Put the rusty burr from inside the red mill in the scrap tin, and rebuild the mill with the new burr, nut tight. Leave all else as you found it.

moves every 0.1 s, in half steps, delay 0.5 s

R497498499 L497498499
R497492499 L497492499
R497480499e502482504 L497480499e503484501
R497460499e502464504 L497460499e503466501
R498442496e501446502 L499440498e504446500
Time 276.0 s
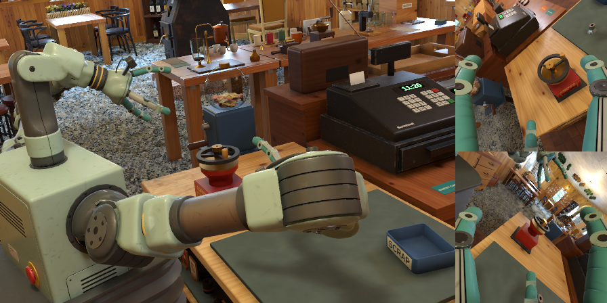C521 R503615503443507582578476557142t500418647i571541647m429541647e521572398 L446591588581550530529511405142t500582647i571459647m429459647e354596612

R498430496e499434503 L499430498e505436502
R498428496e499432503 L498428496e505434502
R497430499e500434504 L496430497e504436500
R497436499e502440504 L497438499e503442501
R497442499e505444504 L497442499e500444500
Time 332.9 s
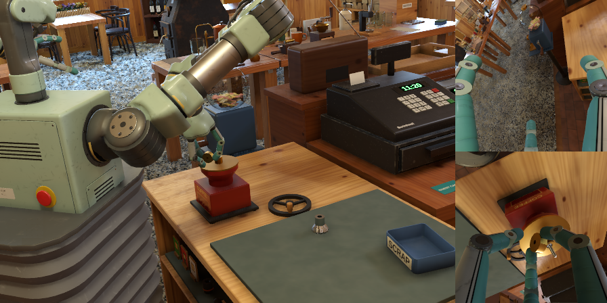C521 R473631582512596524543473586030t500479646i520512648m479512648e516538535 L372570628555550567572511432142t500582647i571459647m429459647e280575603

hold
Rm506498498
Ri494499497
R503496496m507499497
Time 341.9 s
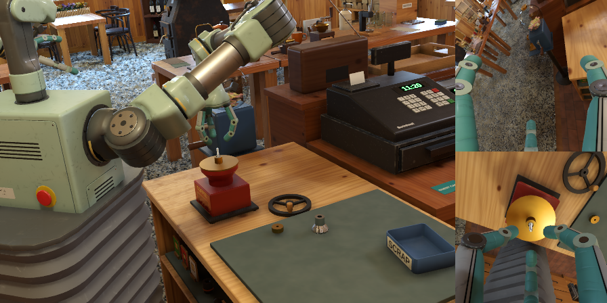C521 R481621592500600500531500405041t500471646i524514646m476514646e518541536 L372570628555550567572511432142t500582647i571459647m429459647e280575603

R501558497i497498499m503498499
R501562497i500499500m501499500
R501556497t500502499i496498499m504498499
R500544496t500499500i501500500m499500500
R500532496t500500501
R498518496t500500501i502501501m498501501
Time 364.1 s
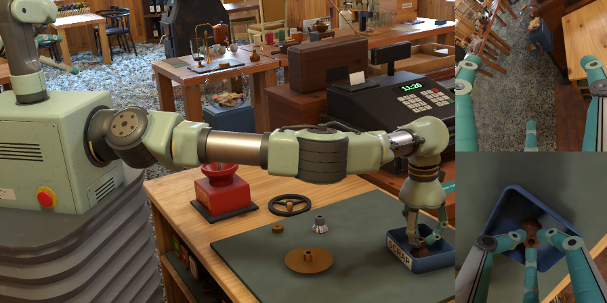C521 R591661508500600500531500405017t500484647i514509647m485508646e532591470 L372570628555550567572511432142t500582647i571459647m429459647e281575603

R497490499t500499500i501500500m499500500
R497476499t500498500i502501500m498501500
R492460502499500498500t500497499i503502499m497501499
R473446517500500491500t500496499i503502499m497502499
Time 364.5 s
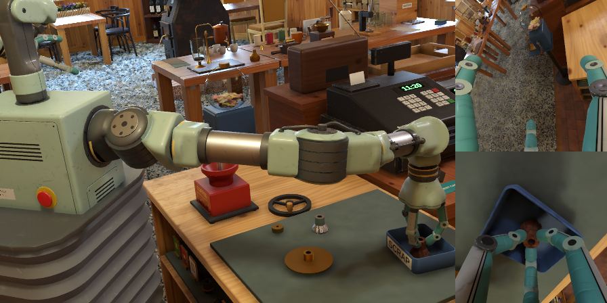C521 R591661508500600500531500405017t500484646i514509647m485508646e532591470 L372570628555550567572511432142t500582647i571459647m429459647e281575603

R447442533501500481500t500494500i506503499m496503500
R424450549504500469500i504502500
R408460561506500460500
R393474571509500457500e464560449
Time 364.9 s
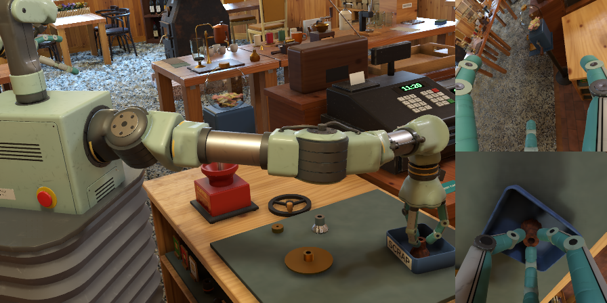C521 R591659508500600500531500405022t500482647i516510648m483510647e532591470 L373570628555550567572511432142t500582647i571459647m429459647e281575603

R384484580511500460500
R379490587509500479500
R378494590506500503500
R383496587501500527500
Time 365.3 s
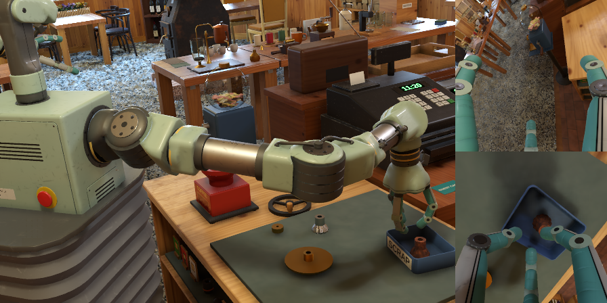C521 R584652513510599501531498405032t500476646i521512647m480512646e529595464 L373570628555550567572511432142t500582647i571459647m429459647e281575603

R389496582495500541500
R397496575491500543500
R407496568489500540500
R425496554493500529500
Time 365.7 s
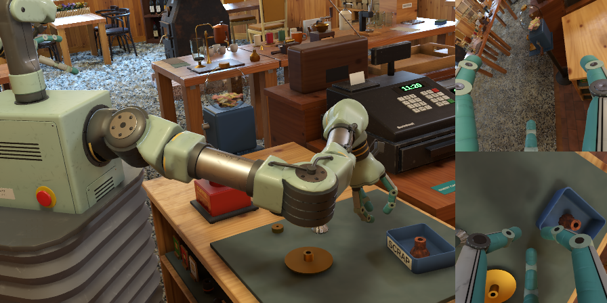C521 R568650525528596505530496405033t500476647i521512647m479512646e525603457 L372570628555550567572511432142t500582647i571459647m429459647e281575603

R442496540
R462496522
R479496511500500504500
hold
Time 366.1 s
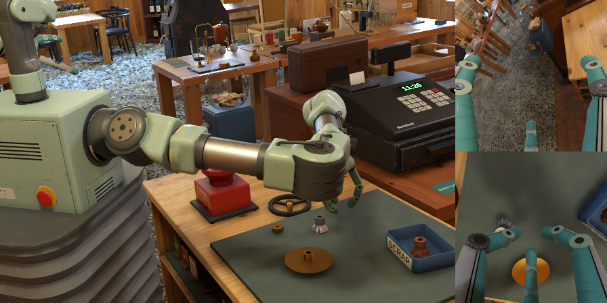C521 R551650538510599503531499405033t500476647i521512647m479512646e530596466 L372570628555550567572511432142t500582647i571459647m429459647e281575603

hold
hold
hold
hold
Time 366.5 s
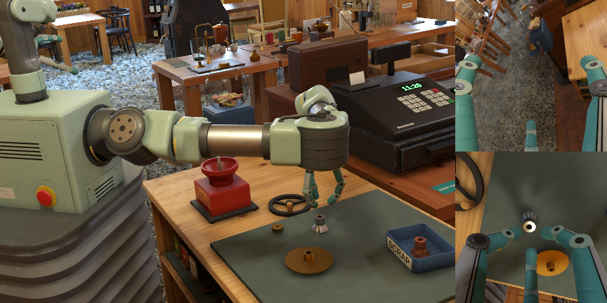C521 R542650545501600500531500405033t500476647i521512647m479512646e534586474 L372570628555550567572511432142t500582647i571459647m429459647e280575603

R498496496
R500498496
hold
hold
hold
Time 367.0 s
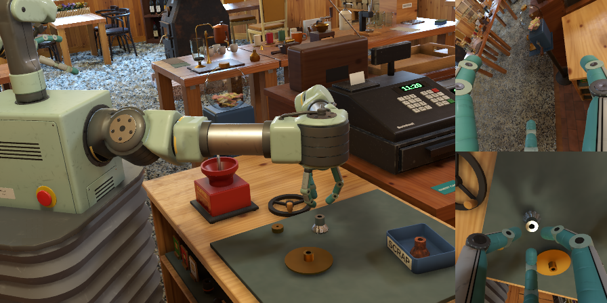C521 R541650545500600500531500405033t500476647i521512647m479512646e534585475 L372570628555550567572511432142t500582647i571459647m429459647e280575603

R499512498
R499530498
R498548496
R498556496
R498552496
R499540498
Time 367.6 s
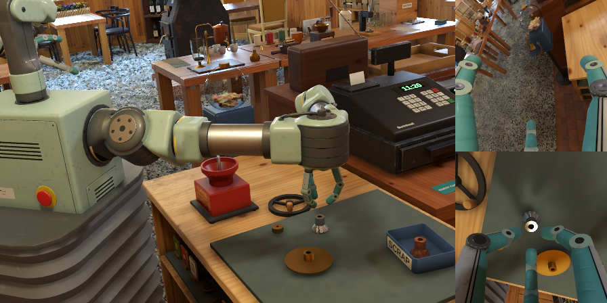C521 R542650545500600500531500405033t500476647i521512647m479512646e534586475 L372570628555550567572511432142t500582647i571459647m429459647e280575603

hold
R499510498
hold
hold
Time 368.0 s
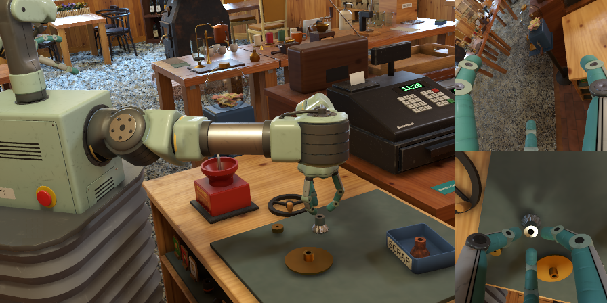C521 R542656545500600500531500405033t500476647i521512647m479512646e534585476 L372570628555550567572511432142t500582647i571459647m429459647e280575603

hold
Rt500504500i496497500m503498500
Rt500505500i495497500m504498500
Rt500505500m504498500
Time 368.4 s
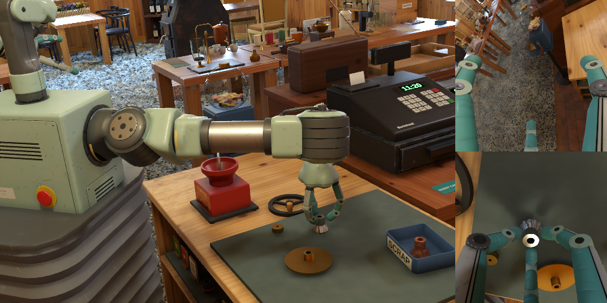C521 R542661545500600500531500405033t500476647i521512647m479512646e535584477 L372570628555550567572511432142t500582647i571459647m429459647e280575603

Rt500505500i495497499m504498500
Rt500505500i495497499m504497500
Rt500499500i495497500m504497500
Rt500503499i497498499m503498499
Rt500508496i491495495m509495495
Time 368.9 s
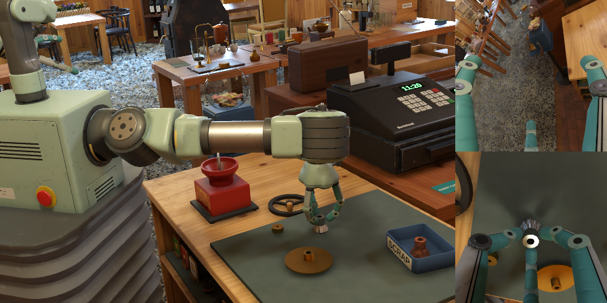C521 R542662545500600500531500405027t500479647i518511647m481511646e534584477 L372570628555550567572511432142t500582647i571459647m429459647e280575603

Rt500514494i486492491m514492492
Rt500514493i484491490m516491490
R498494496t500513494m515491491
R498484496
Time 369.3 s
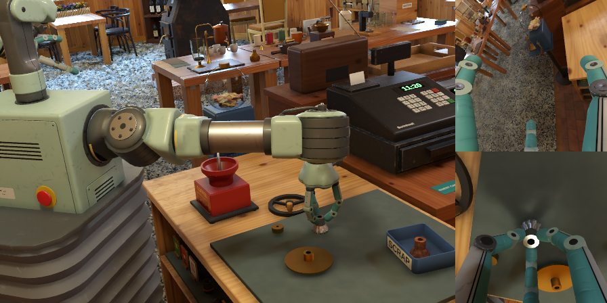C521 R542662545500600500531500405020t500482647i515509647m484510647e534584477 L372570628555550567572511432142t500582647i571459647m429459647e280575603

R497470499
R496444500502500495500i485492491
R492418502504500491500
R483390507510500481500
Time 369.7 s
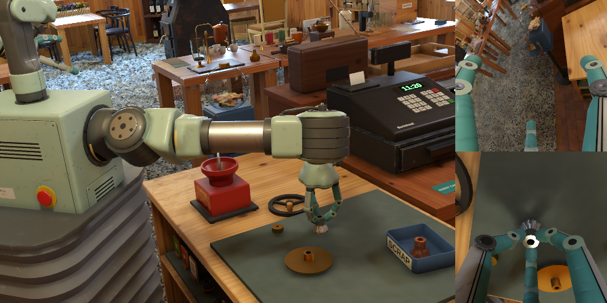C521 R542662545500600500531500405017t500483646i514507646m485509646e535584477 L372570628555550567572511432142t500582647i571459647m429459647e280575603

R475374513514500472500
R461372521519500463500
R452378528522500461500
R437388538527500461500
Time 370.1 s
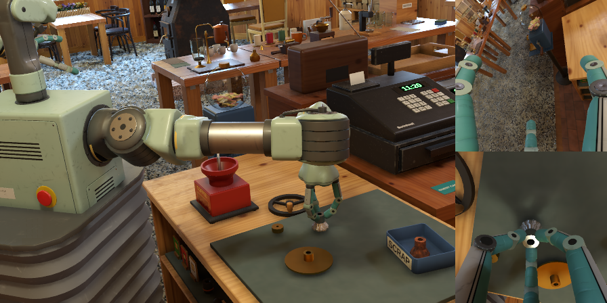C521 R542659545500600500531500405017t500483646i514507646m485509646e534585476 L372570628555550567572511432142t500582647i571459647m429459647e280575603

R426396549529500464500i484493491m515490491
R414408560528498472500e511410551
R404420567526498484500e508394570
R397434575516496500500
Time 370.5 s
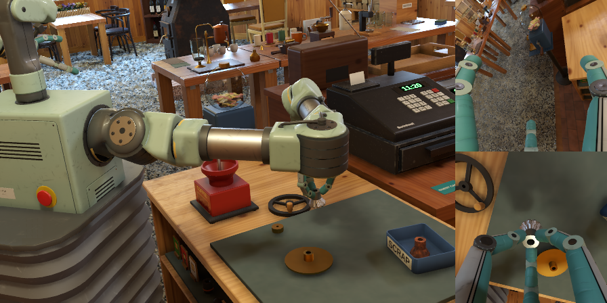C521 R539642547512599506531502405017t500483646i514507646m485509646e533588473 L372570628555550567572511432142t500582647i571459647m429459647e280575603

R393446580508496516500
R391456585496496527500
R389466589487498534500
R387474590478498539500e474416647
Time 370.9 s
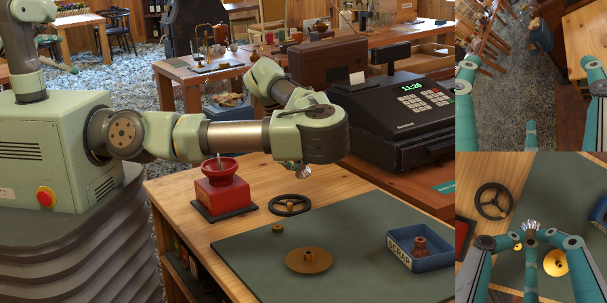C521 R528624555533592522533511406017t500483646i513507646m485509646e535576479 L372570628555550567572511432142t500582647i571459647m429459647e281575603

R386480593472500537500e468434656
R386486593469500535500
R389492589470500529500
R397498580474500523500
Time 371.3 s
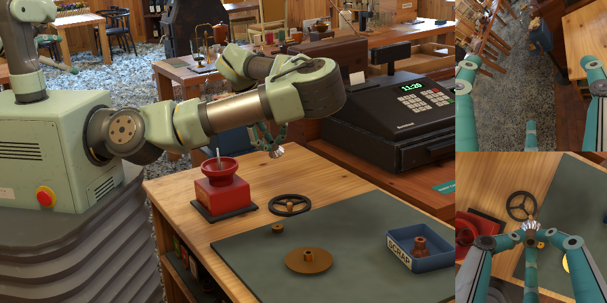C521 R514617566529592526534516407017t500483646i513507646m485509646e534563491 L372570628555550567572511432142t500582647i571459647m429459647e281575603

R413506567481500515500
R438514545487500509500
R464520526
R482516509
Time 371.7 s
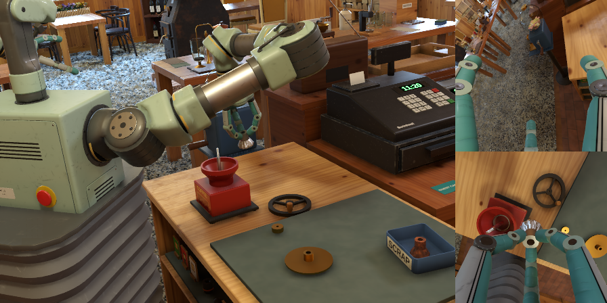C521 R495614581509599511531508405017t500483646i513507646m485509646e528548519 L372570628555550567572511432142t500582647i571459647m429459647e281575603

hold
Re504512507
hold
R501498497
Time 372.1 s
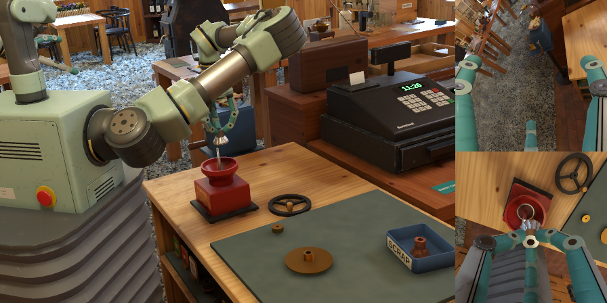C521 R483615591501600501531500405017t500483646i513507646m485509646e522546533 L372570629555550567572511432142t500582647i571459647m429459647e281575603

hold
hold
hold
hold
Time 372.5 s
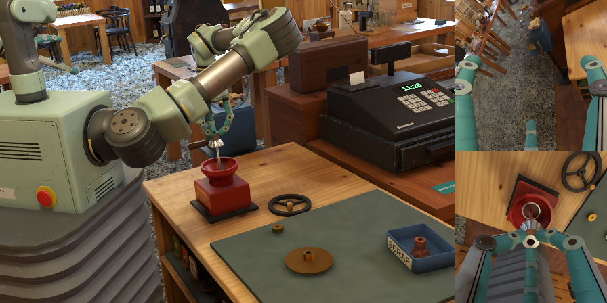C521 R480617592500600500531500405017t500483646i513507646m485509646e521547536 L372570628555550567572511432142t500582647i571459647m429459647e280575603

hold
R503498496
hold
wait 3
R502504499501500502500
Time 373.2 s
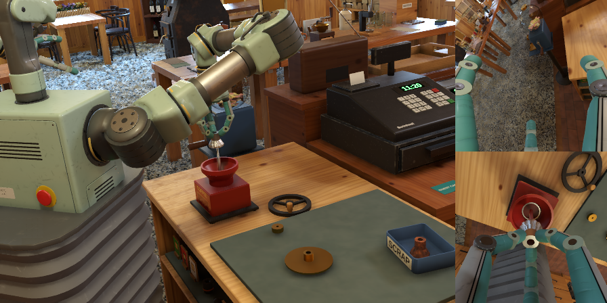C521 R480617592500600500531500405017t500483646i513507646m485509646e522548536 L372570628555550567572511432142t500582647i571459647m429459647e280575603

R502514499i484494491
R502526499502500504500e504510503
R502536499e500506504
R501540497e499508507
R501544497e499512512
R498550496e499512514
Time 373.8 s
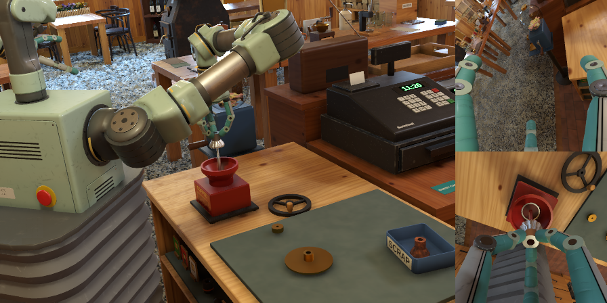C521 R481618592500600500531500405017t500483646i513507646m485509646e522548536 L372570628555550567572511432142t500582647i571459647m429459647e280575603

R498558496e497514520
R500566496e498518522
R501570497
R501570497
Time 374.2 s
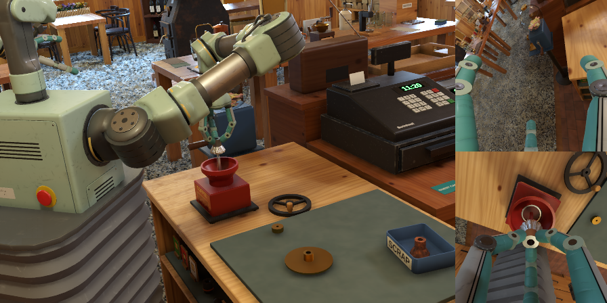C521 R481623593498600500531501405017t500483646i513508646m485509646e522549536 L372570628555550567572511432142t500582647i571459647m429459647e280575603

R501564497
R498550496t500512495i485493492m516490490e495518521
R498536496e494504514
Re494498510
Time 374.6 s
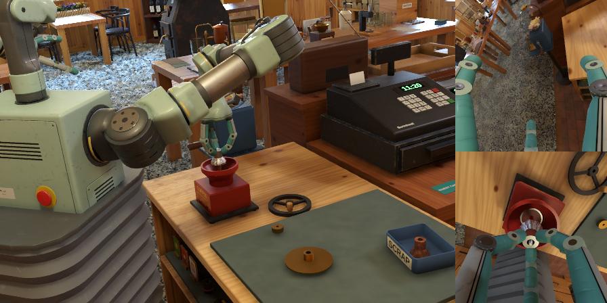C521 R481632593498600500531501405017t500483646i513508646m484509646e522551538 L372570628555550567572511432142t500582647i571459647m429459647e280575603

hold
R501500497
hold
hold
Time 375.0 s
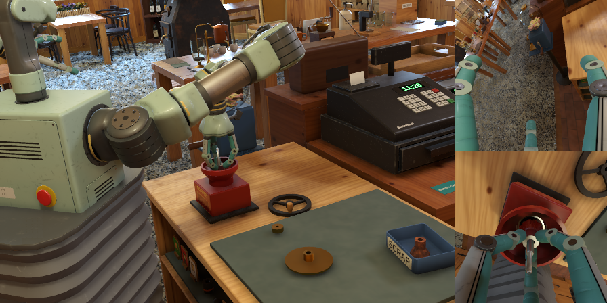C521 R481643593498600500531501405017t500483646i513508646m485509646e522556542 L372570629555550567572511432142t500582647i571459647m429459647e280575603

hold
Rt500506497i492496496m509495495
R501494497t500499500i499500500m501500500
R499480498t500498500i501501500m499501500
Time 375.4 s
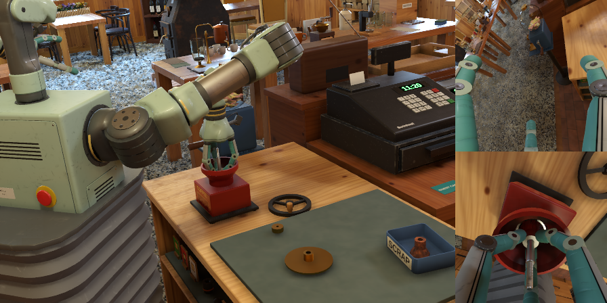C521 R481645593498600501531501405017t500483646i513508646m485509646e522555542 L372570628555550567572511432142t500582647i571459647m429459647e280575603

R499460498t500498500i502501500m498501500
R499430498
R501404497i502501500
R502396495m501499500
R503402489502500499500
R517422464505500497500t500499500i501500500m501500500
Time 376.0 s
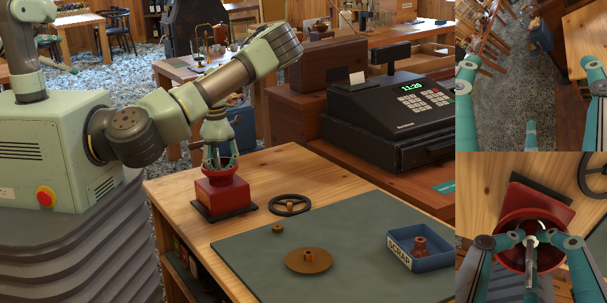C521 R481644592498600500531501405020t500482647i514509647m483510647e522555542 L372570628555550567572511432142t500582647i571459647m429459647e280575603

R534442436511500494500i501500500e526482413
R551464405515500490500e544502379
R565480384518500486500
R570490372515500485500m499500500
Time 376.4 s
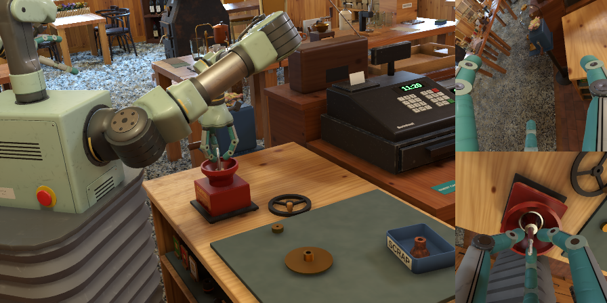C521 R481633593498600501531501405023t500481647i516510646m482510646e520548538 L372570628555550567572511432142t500582647i571459647m429459647e280575603

R571496369510500485500
R571500369503502489500
R572504371496502493500
R572508371491500496500e523604356
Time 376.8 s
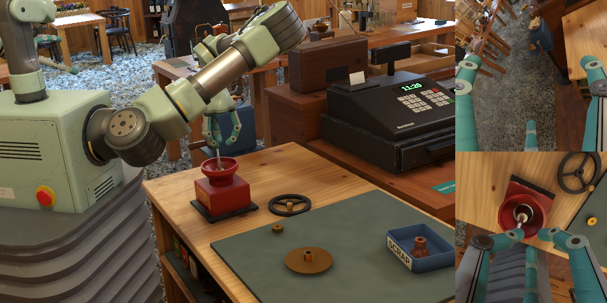C521 R485622586501600505531505405023t500480647i517510646m483510646e523543527 L372570629555550566572511432142t500582647i571459647m429459647e280575603

R571512374488500499500e516632369
R563514385488500499500e512658391
R555516400
R548518411491498500500e497686447
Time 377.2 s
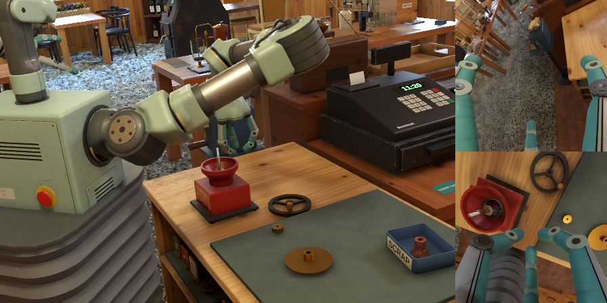C521 R496621566508599512531509405024t500480647i517510646m483510646e530549502 L372570628555550567572511432142t500582647i571459647m429459647e280575603

R545522415e482670458
R547526409492500502500
R551534400492502502500
R557544390493504504500
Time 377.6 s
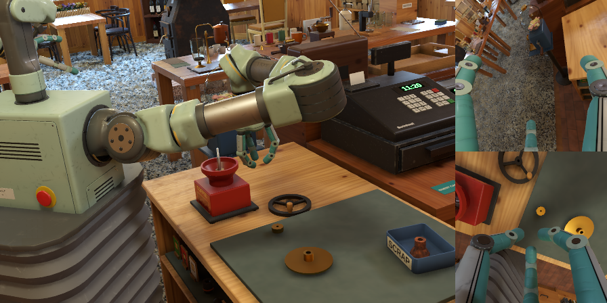C521 R509623546510599508531505405024t500480647i517510646m482510646e534575476 L372570628555550567572511432142t500582647i571459647m429459647e280575603

R561558386491502505500e431550383
R561574388491502509500e425536386
R555588403491502509500e429520397
R540594426494502510500e440516421
